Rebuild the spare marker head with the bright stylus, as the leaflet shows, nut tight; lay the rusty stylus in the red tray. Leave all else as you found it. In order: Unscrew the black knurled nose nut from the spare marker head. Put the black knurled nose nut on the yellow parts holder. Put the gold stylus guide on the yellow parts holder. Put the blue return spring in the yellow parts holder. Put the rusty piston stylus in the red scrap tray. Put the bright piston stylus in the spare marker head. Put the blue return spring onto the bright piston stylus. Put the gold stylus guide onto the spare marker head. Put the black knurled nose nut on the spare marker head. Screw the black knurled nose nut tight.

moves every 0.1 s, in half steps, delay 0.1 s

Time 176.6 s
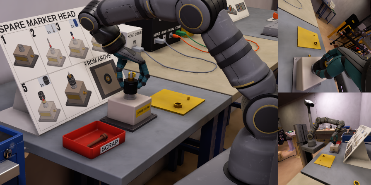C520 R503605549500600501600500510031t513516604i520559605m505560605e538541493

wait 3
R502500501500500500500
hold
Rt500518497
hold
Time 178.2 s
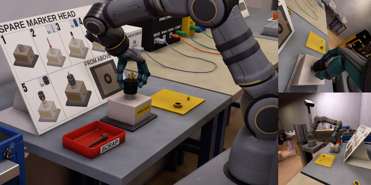C520 R503605549500600500583500556040t513511604i520563605m505564605e543537490

R500498500500374500500t500501500m500502500
R500498500500374500500t500502500m500502500
R498498499499376502500i500501500
R497500501499376502500i500501500
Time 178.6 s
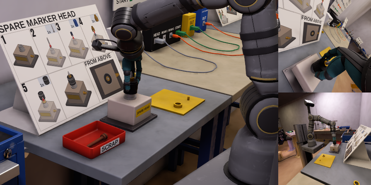C520 R503605549501600500520500598043t513511604i520566605m505567605e561529487

R499500502501376503500
R499498502501378503500
R501496503501388503500
R500496504501398503500e543504530
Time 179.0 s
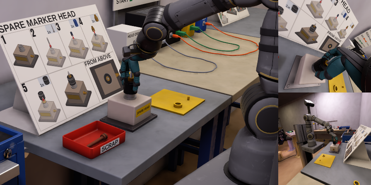C520 R503605548501600499447501585043t513511604i520567605m505567605e577527487

R500496504501404503500
R498496503502400501500
R498496503500392500500e554534609
R499500502500384500500
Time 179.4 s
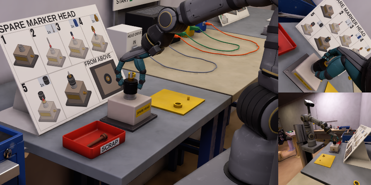C520 R503604548500600501408500540043t513511604i520567605m505567605e585528494

R502506501498378499500
R502508501498376499500
R500506500500374500500
R500504500500374500500
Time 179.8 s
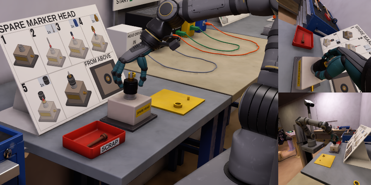C520 R503605548500600500405500468043t513511604i520567605m505567605e593540519

R502502501500374500500
R502500501500374500500
R502498501501376498500
R500498500501376498500
